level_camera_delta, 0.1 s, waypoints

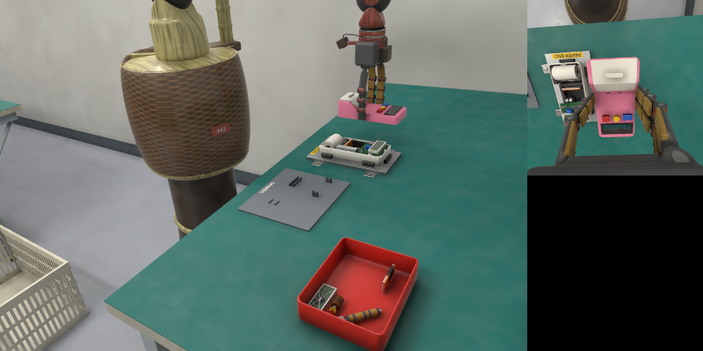R 248 386 1037, -1 100 1, 58 0 82, 77. Base. Camera 482, -4 48 88, 100 9 0

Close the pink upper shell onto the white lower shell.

R457501435500501501490 B500500500
